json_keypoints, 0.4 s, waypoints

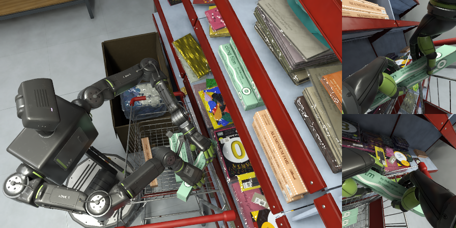R 573 182 983, 4 10 -99, 100 3 5, 42, tips 14 15 125, 20 72 126, 4 72 125, -13 71 121, -28 70 110. L 572 262 970, 41 -43 -80, -88 3 -47, 41, tips 16 -15 124, 22 -72 125, 4 -69 125, -12 -67 122, -28 -87 110. Camera 683 -166 2256, -24 39 -89, 87 49 -2
{"right": {"points": [567.8, 170.3, 1102.2, 542.2, 180.9, 981.4, 603.8, 182.6, 984.2], "thumb": [13.9, 15.3, 124.8], "index": [20.3, 72.0, 126.0], "middle": [3.6, 71.8, 125.4], "ring": [-13.2, 71.4, 121.4], "little": [-27.9, 70.2, 109.7]}, "left": {"points": [523.1, 314.2, 1066.6, 545.6, 263.2, 956.0, 599.3, 261.6, 984.5], "thumb": [15.9, -14.6, 124.3], "index": [21.5, -71.8, 125.0], "middle": [3.5, -69.1, 125.0], "ring": [-12.4, -67.1, 121.8], "little": [-27.6, -86.9, 109.6]}}

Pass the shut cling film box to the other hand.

{"right": {"points": [568.1, 170.1, 1102.3, 524.4, 180.4, 981.0, 621.0, 183.2, 985.0], "thumb": [14.8, 1.1, 124.6], "index": [20.3, 90.8, 125.4], "middle": [3.6, 91.0, 125.4], "ring": [-13.0, 91.1, 121.4], "little": [-26.9, 89.9, 108.7]}, "left": {"points": [522.9, 314.3, 1066.9, 552.7, 262.9, 960.1, 593.1, 261.8, 981.7], "thumb": [17.9, -55.6, 111.3], "index": [20.7, -51.0, 119.1], "middle": [4.0, -58.6, 121.7], "ring": [-11.9, -60.6, 119.9], "little": [-27.6, -85.9, 109.6]}}
